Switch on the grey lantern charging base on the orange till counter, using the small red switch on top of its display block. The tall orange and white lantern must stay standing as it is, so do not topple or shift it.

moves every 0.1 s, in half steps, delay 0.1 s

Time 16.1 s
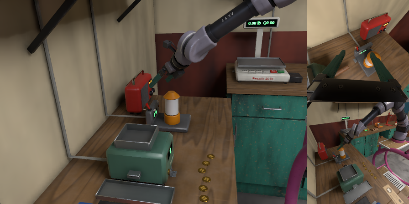C524 R503589506453568556576500565080e611498437

hold
hold
hold
hold
hold
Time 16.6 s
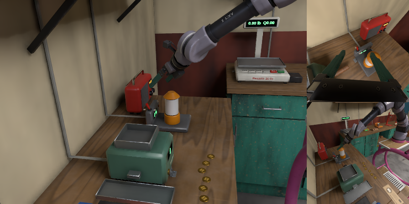C524 R503589506453568556576500565080e611498437

done
